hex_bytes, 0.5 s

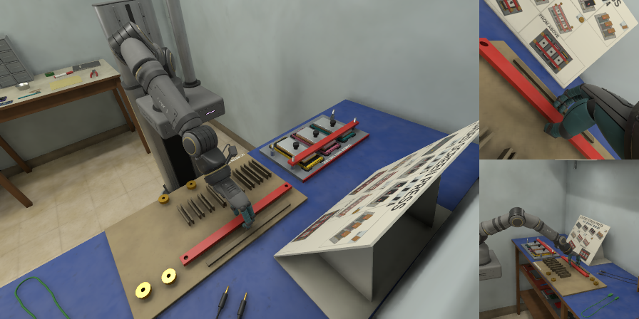R -36 478 341, 2 100 -3, 61 -4 -79, 31, tips 13 18 105, 20 62 105, 5 61 105. Base. Camera 1288, -6 64 76, 100 9 0

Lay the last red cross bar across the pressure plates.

800800800800800800F5A80F8B57D47F67927ED8017967ED800800800
